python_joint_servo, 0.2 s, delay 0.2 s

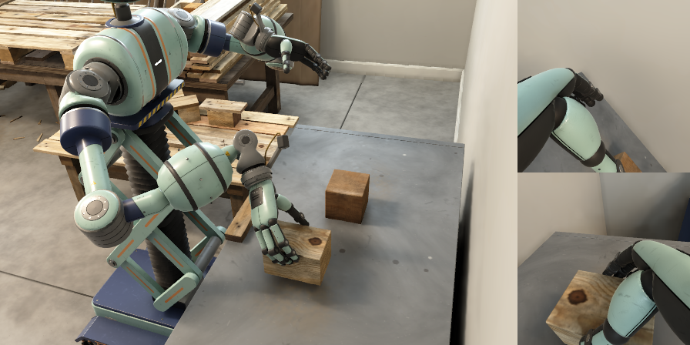R joints 55 52 -53 111 21 -104 138, 614 -359 98, 63 7 -78, 5 -100 -5, 82, tips 15 -1 124, 20 96 125, 3 96 125, -13 96 122. L joints 61 34 -46 141 24 -102 145, 512 71 272, 60 -72 -34, -70 -68 22, 96, tips 15 12 123, 21 -106 124, 4 -106 125, -13 -107 122. Torso joints 357. Camera 850 -1058 788, -33 75 -58, 93 35 -8
right.servo_j([0.962, 0.904, -0.922, 1.941, 0.369, -1.810, 2.413])
right.gripper.move(0.082)
right.move_thumb(0.015, -0.001, 0.124)
right.move_index(0.020, 0.096, 0.125)
right.move_middle(0.003, 0.096, 0.125)
right.move_ring(-0.013, 0.096, 0.122)
left.servo_j([1.059, 0.586, -0.804, 2.462, 0.421, -1.781, 2.526])
left.gripper.move(0.096)
left.move_thumb(0.015, 0.012, 0.123)
left.move_index(0.021, -0.106, 0.124)
left.move_middle(0.004, -0.106, 0.125)
left.move_ring(-0.013, -0.107, 0.122)
torso.move(0.357)

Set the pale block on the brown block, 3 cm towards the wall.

right.servo_j([1.160, 0.720, -0.938, 1.873, 0.393, -2.001, 2.359])
right.gripper.move(0.067)
right.move_thumb(0.017, 0.039, 0.120)
right.move_index(0.020, 0.072, 0.125)
right.move_middle(0.004, 0.084, 0.124)
right.move_ring(-0.013, 0.090, 0.122)
left.servo_j([1.057, 0.588, -0.804, 2.463, 0.420, -1.780, 2.527])
